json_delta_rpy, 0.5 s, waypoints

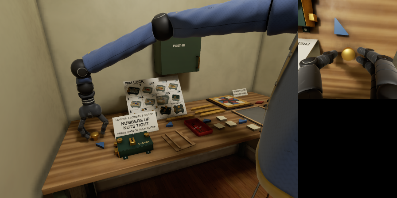R 878 131 48, 0 -1 -100, 51 86 -1, 56, tips 0 -40 176, 15 38 178, -15 39 178. Base. Camera 160 427 484, 66 -68 -34, -73 -68 -5

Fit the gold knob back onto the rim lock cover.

{"arm": {"position": {"x": 0.1, "y": 0.2, "z": 0.0}, "grip": 0.25, "thumb": {"thumb_x": 0.0, "thumb_y": 9.3, "thumb_z": 0.7}, "index": {"index_x": 0.0, "index_y": -10.4, "index_z": 0.0}, "middle": {"middle_x": 0.0, "middle_y": -10.0, "middle_z": 0.0}}, "base": {"forward": 0.0, "left": 0.1, "turn_left": 0.0}}
